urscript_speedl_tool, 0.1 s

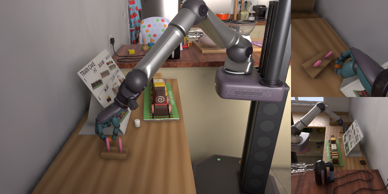R -154 461 688, -2 100 4, -98 -1 -19, 13, tips 14 31 125, 24 58 126, 6 60 126, -10 41 63, -21 40 57. Base. Camera 494, -2 40 92, 100 4 0

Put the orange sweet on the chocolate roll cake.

speedl(in_tool([-0.062, -0.153, -0.138, 0.04, -0.07, 0.11]), a=5)
rq_move(254)
set_thumb([0.000, 0.000, 0.000])
set_index([0.000, 0.000, 0.000])
set_middle([0.000, 0.000, 0.000])
set_ring([0.000, 0.000, 0.000])
set_little([0.000, 0.000, 0.000])
set_base([0.000, 0.000, 0.00])
